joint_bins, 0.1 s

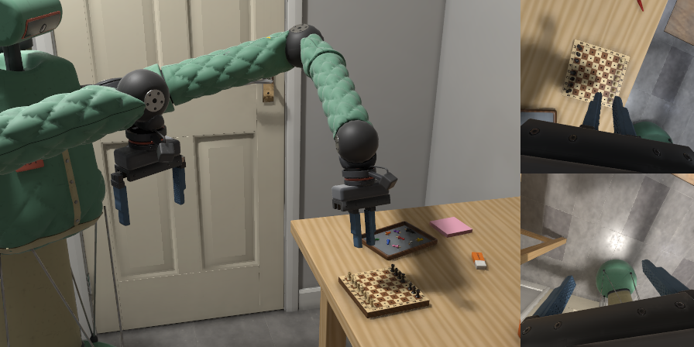R joints 102 34 -83 114 -75 98 -98, 641 -26 256, 0 0 -100, 0 -100 0, 110. L joints 118 53 -124 100 100 -61 17, 846 350 116, 24 -12 -96, -42 -91 1, 19. Torso joints 535. Camera 1473 -569 720, -66 65 -38, 71 71 -1

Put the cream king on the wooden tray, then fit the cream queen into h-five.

128 128 128 128 128 128 128 255 125 123 127 125 126 134 127 44 128
